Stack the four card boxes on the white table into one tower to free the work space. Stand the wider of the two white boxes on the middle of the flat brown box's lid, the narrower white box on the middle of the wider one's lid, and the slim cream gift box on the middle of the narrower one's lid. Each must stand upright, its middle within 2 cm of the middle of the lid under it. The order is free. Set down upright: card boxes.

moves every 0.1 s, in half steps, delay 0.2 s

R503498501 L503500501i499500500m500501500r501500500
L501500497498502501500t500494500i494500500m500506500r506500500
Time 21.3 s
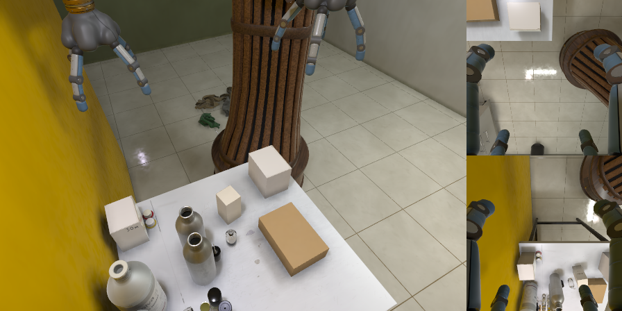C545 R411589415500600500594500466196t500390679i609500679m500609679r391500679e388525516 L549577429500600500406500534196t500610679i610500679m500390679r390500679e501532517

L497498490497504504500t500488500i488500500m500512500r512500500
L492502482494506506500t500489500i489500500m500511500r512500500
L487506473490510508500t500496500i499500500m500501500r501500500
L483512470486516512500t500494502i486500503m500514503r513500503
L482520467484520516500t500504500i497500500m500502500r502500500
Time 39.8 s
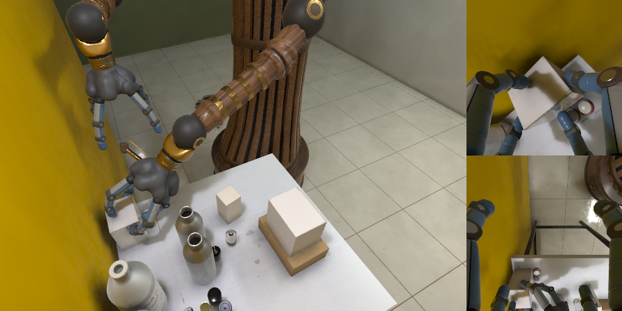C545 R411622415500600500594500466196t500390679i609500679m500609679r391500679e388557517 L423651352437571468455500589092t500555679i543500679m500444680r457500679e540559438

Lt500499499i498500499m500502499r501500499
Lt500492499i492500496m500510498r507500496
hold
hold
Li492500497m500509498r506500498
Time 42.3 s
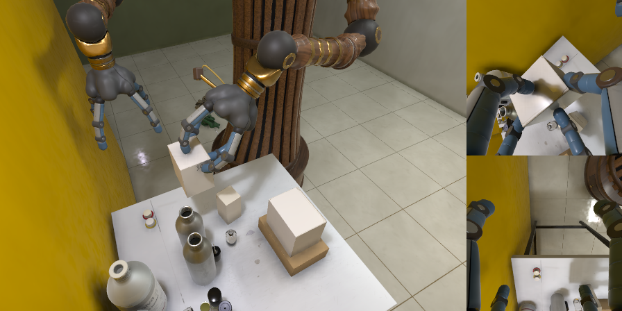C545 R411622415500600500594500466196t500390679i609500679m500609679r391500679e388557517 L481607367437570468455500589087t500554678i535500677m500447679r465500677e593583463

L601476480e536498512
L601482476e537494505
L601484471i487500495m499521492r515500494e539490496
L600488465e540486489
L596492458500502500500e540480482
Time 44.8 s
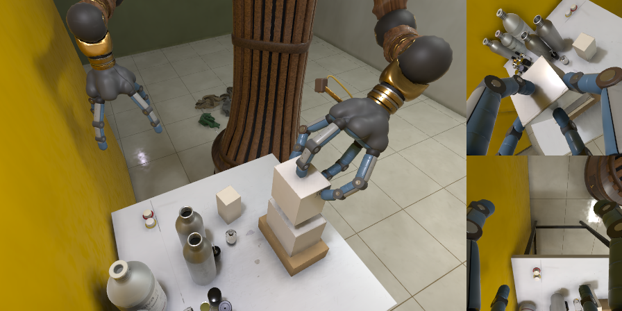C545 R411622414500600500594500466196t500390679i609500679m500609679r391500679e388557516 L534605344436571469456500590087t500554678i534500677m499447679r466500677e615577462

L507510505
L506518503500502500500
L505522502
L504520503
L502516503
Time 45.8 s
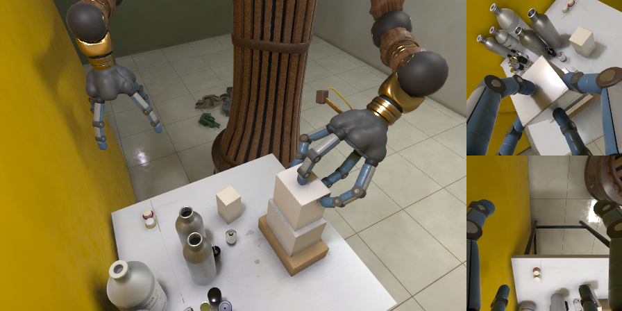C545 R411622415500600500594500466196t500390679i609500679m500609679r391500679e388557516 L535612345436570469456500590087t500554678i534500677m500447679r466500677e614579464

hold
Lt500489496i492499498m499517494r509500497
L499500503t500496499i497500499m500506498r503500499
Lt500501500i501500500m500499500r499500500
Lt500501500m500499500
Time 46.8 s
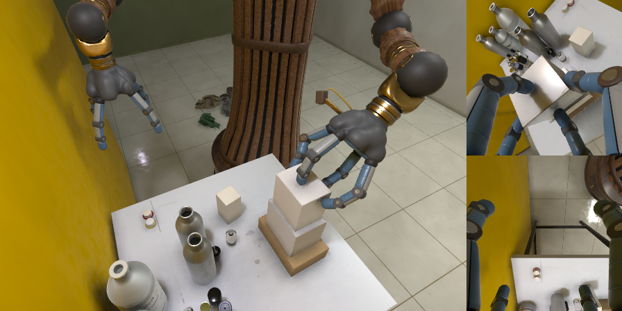C545 R411622414500600500594500466196t500390679i609500679m500609679r391500679e388557516 L535612345436571469456500590098t500560679i541500678m500442679r460500677e613579464

L514472508i524500501r476500501
L516456512t500504500m500495500r485500500
L509438511501500497500t500499500m500501500e520484482
L493424508504500495500t500497500m500502500e523472464
L469418506507498492500t500497500e515462444
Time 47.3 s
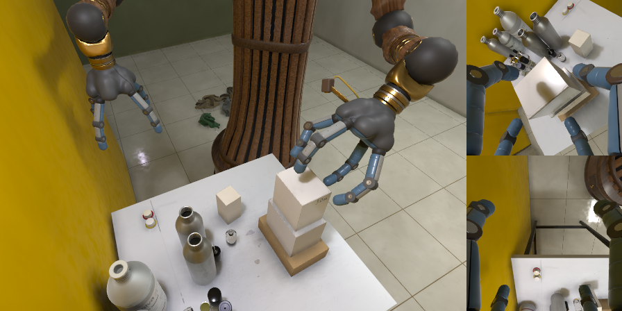C545 R411622415500600500594500466196t500390679i609500679m500609679r391500679e388557516 L538601347437572469456500590122t500571679i568500679m500430679r432500679e616578464

L444422506508496486500
L422436509509496483500
L410458511511496483500
L407482518512494480500e460454419
L405506523513494479500e449460430
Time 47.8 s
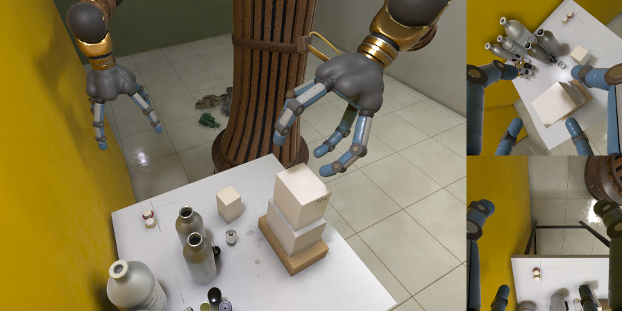C545 R411622414500600500594500466196t500390679i609500679m500609679r391500679e388557516 L519585349450582474452498588119t500569679i568500679m500431679r432500679e614567447

L410530527512494477500e437468441
L419550531514494476500e433476453
L431566532514492476500e431482463
L441574530514492476500e431486470
L452582529512494477500e432488476
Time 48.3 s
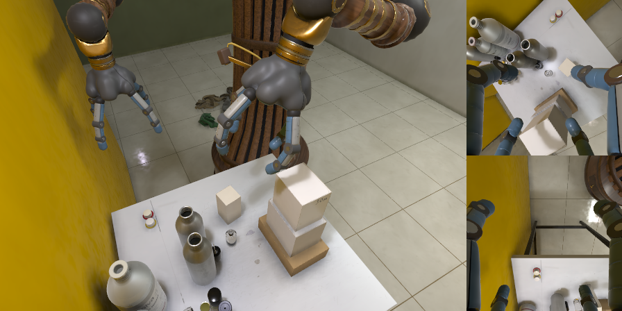C545 R411622415500600500594500466196t500390679i609500679m500609679r391500679e388557516 L498599356471595484446497584118t500569679i568500679m500431679r432500679e598559432

L462588526512494477500e433490482
L470590521512494480500e432492485
L475592521512494480500e435492490
L484586516509494483500e440494495
L491578512507496487500e449496499
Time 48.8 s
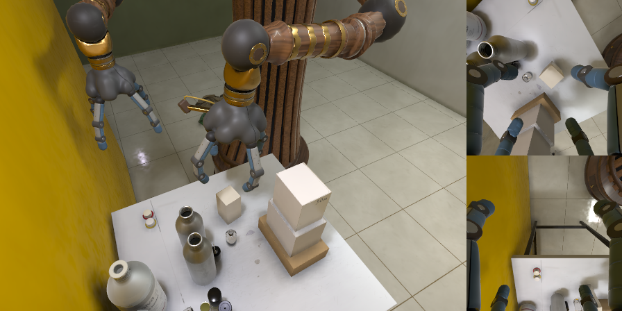C545 R411622415500600500594500466196t500390679i609500679m500609679r391500679e388557517 L489622362491599495441499581118t500569679i568500679m500431679r432500679e581557427

L496564509504498491500
L498550505503498494500
L500536504
L501522502
L503510501500500500500
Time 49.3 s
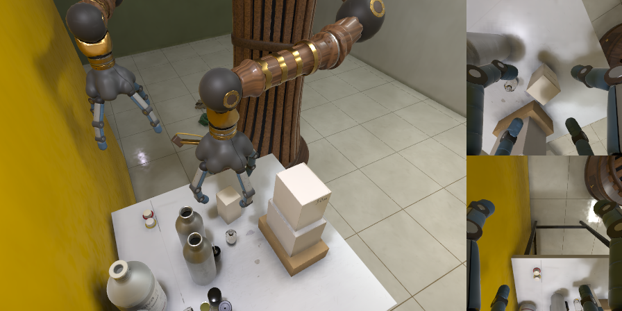C545 R411622415500600500594500466196t500390679i609500679m500609679r391500679e388557517 L487639364500600500439500579118t500569679i568500679m500431679r432500679e571557428

hold
hold
hold
hold
hold
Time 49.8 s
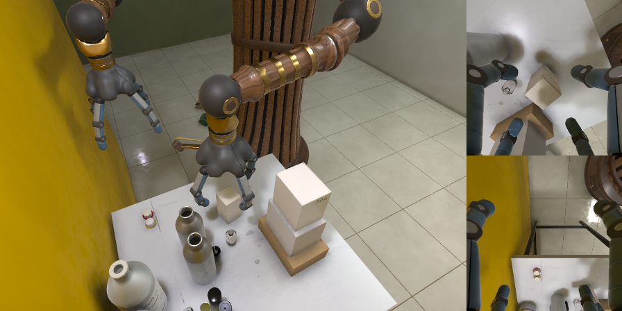C545 R411622415500600500594500466196t500390679i609500679m500609679r391500679e388557517 L487640364500600500439500579118t500569679i568500679m500431679r432500679e570557428

L505498502
hold
L503498501
hold
hold
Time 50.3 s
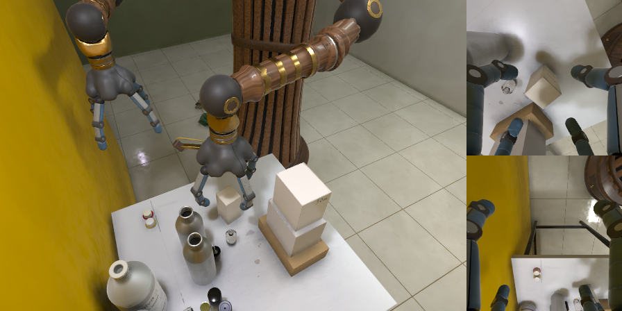C545 R411622415500600500594500466196t500390679i609500679m500609679r391500679e388557517 L488640364500600500439500579118t500569679i568500679m500431679r432500679e570558428

L501506502t500494500i494500500m500506500r506500500
L503516501t500489500i489500500m500511500r511500500
L504528503t500488500i488500500m500512500r512500500
L504538503t500488500i488500500m500512500r512500500
L501538502t500488500i488500500m500513500r512500500
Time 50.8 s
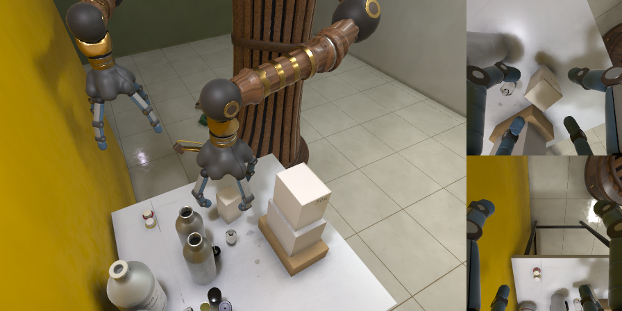C545 R411622415500600500594500466196t500390679i609500679m500609679r391500679e388557517 L488645364500600500439499579096t500557679i558500679m500442679r442500679e569558429

L503532501t500488500i487500500m500513500r512500500
L504522503t500488500i487500500m500513500r512500500
L502512503t500488500i487500500m500513500r512500500e490494494
L501504502t500488500i487500500m500513500r512500500
Lt500488500i487500500m500514500r512500500
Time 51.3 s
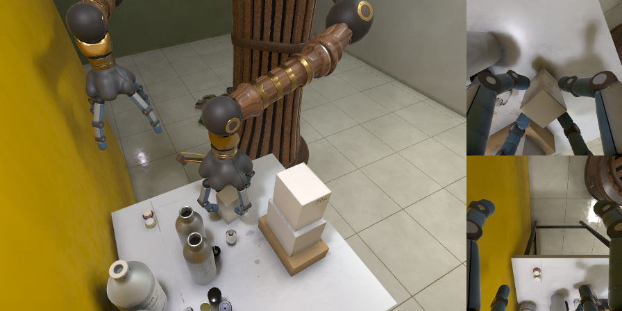C545 R411622415500600500594500466196t500390679i609500679m500609679r391500679e388557517 L488652364500600500439499579061t500540679i540500679m500459679r459500679e566559430

Lt500488500i487500499m500514499r513500500
Lt500499499i496500499m500503498r506500499
Lt500494496i491500495m500511494r508500495
Lt500489493i483500490m500519490r516500491
Lt500484492i478500488m500524488r521500489
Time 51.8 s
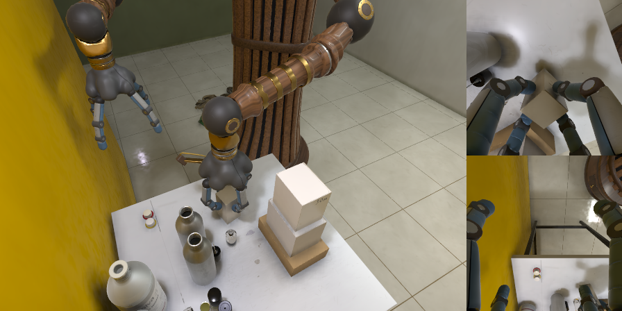C545 R411622415500600500594500466196t500390679i609500679m500609679r391500679e388557517 L488652364500600500439500579046t500532679i532500680m500467680r467500680e567559429

Lt500485493m500523489
Li479500490m501522489
hold
L504496503
L503490501
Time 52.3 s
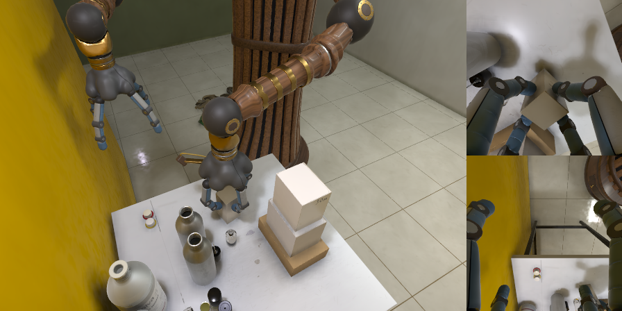C545 R411622415500600500594500466196t500390679i609500679m500609679r391500679e388557517 L488652364500600500439500579043t500531678i531500679m500468679r468500679e567559429

L503478501
L503460501
L503442501
L505424497
L505410493e511472475
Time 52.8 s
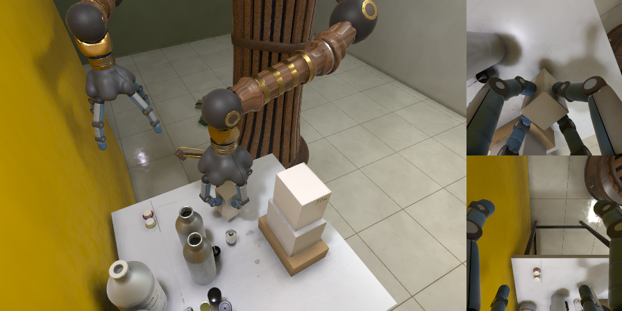C545 R411622415500600500594500466196t500390679i609500679m500609679r391500679e388557517 L488642364499600500439500579043t500531678i531500679m500468679r468500679e569558429

L508402489502504499500e510464469
L510398485502508499500e508462468
L513398482502510499500e505458468
L519400476502510499500e504454466
L523402471502510499500e505452468
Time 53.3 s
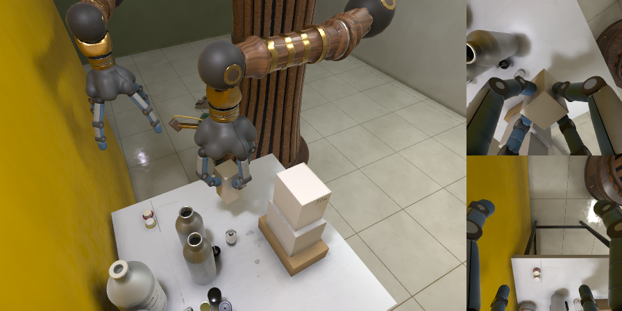C545 R411622415500600500594500466196t500390679i609500679m500609679r391500679e388558517 L490615359500600499444500583043t500531678i531500679m500468679r468500679e575551422

L527406467502512499500e505450468
L536410462502512499500e508448468
L547416460502510499500e514450472
L557424459500508500500e523456476
L565434461500508500500e530462481
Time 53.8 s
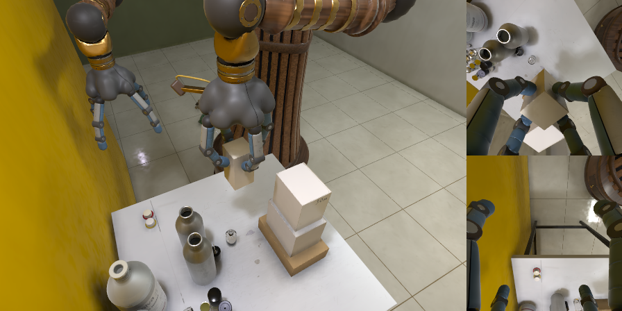C545 R411622415500600500594500466196t500390679i609500679m500609679r391500679e388557517 L498593350500600500452500588043t500531678i531500679m500468679r468500679e580539414

L578446468e538470486
L582458475500502500500e543480495
L581472485e549484498
L573484496e555478497
L561496503e548484501
